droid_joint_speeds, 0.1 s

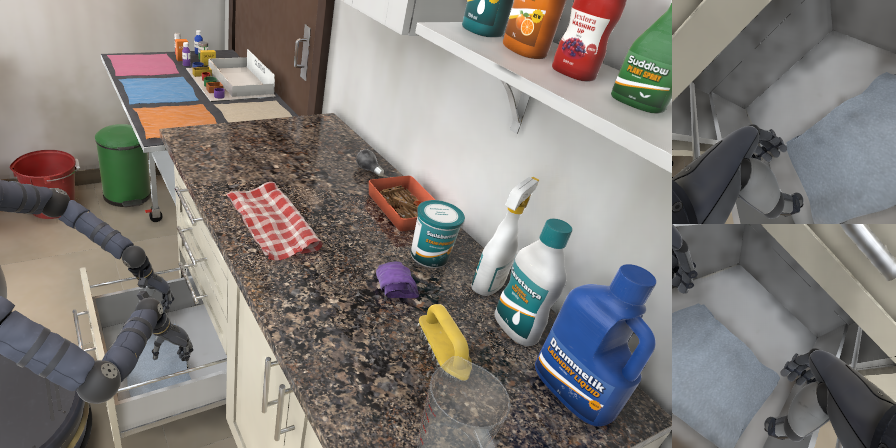R joints 48 29 -79 90 35 -69 61, 508 -95 171, -26 -2 -96, 96 7 -26, 62, tips 15 8 125, 21 85 125, 4 85 125, -13 86 122, -27 88 110. L joints 49 35 -82 83 41 -57 55, 521 162 136, -29 1 -96, -95 7 29, 62, tips 15 -8 124, 21 -86 125, 4 -85 125, -13 -86 122, -27 -88 109. Torso joints 333. Base. Camera 269 -1289 1509, 45 69 -56, 87 -47 12

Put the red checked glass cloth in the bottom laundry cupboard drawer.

[0.03, 0.17, 0.02, 0.50, -0.15, -0.25, 0.22, 0.35, 0.000, 0.000, 0.000, 0.000, 0.000, 0.000, 0.000, 0.000, 0.000, 0.000, 0.000, 0.000, 0.000, 0.000, 0.000, 0.09, 0.31, -0.02, 0.74, -0.25, -0.32, 0.38, 0.35, 0.000, 0.000, 0.000, 0.000, 0.000, 0.000, 0.000, 0.000, 0.000, 0.000, 0.000, 0.000, 0.000, 0.000, 0.000, 0.001, 0.000, 0.000, 0.00]
